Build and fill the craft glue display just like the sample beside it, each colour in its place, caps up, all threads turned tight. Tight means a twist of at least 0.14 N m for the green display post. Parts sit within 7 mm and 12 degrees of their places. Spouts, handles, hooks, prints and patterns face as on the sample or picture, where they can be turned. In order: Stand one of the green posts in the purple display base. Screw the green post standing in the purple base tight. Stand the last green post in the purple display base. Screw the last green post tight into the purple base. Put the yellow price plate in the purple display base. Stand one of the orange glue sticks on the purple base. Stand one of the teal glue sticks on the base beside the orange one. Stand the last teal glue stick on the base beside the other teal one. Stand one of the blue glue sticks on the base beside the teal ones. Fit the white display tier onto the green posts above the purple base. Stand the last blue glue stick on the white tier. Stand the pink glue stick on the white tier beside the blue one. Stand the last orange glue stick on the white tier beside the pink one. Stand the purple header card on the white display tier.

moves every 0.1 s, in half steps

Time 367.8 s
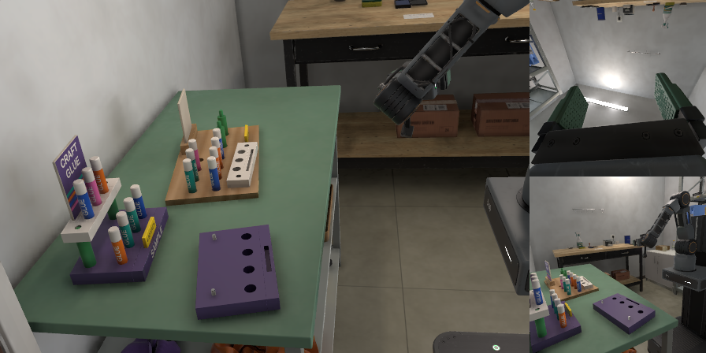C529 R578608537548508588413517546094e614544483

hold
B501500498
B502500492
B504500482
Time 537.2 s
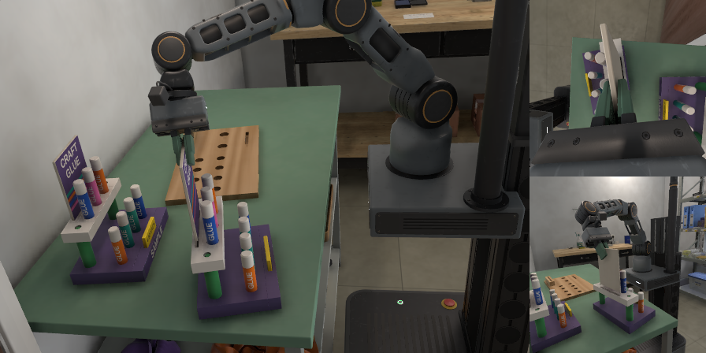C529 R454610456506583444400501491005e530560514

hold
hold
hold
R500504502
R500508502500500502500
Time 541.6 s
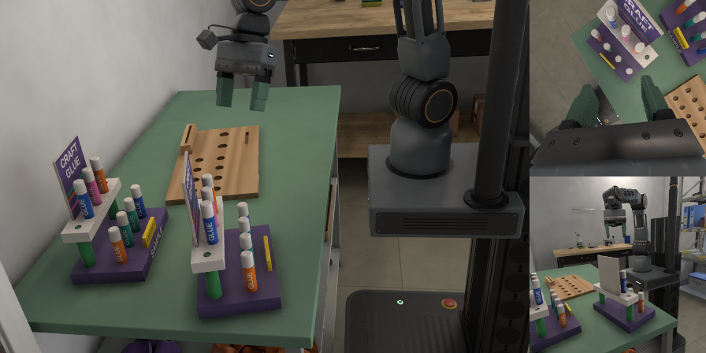C529 R480592473478590463413500549060e567542527

R507500503501504498500
hold
hold
hold
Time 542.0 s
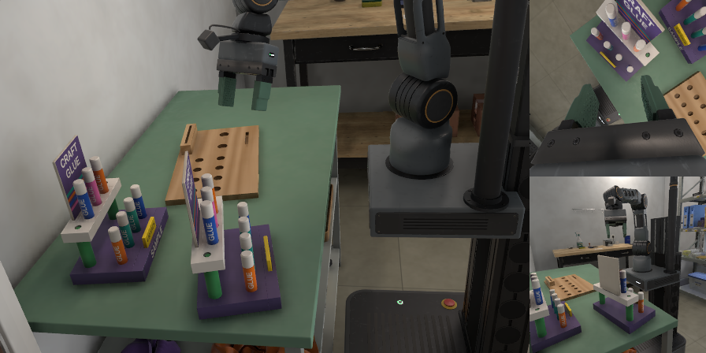C529 R480592473479590463413500550060e567542528

hold
hold
hold
hold
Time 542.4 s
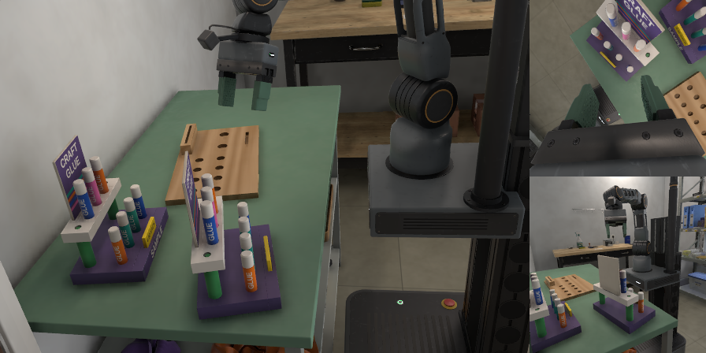C529 R480592473479590463413500550060e567542528

hold
hold
hold
hold
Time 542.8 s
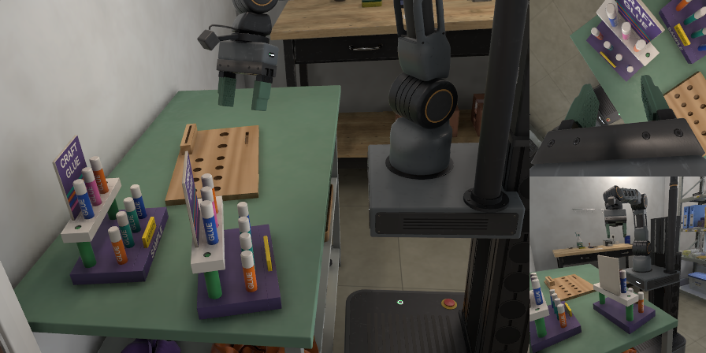C529 R480592473479590463413500550060e567542528

done
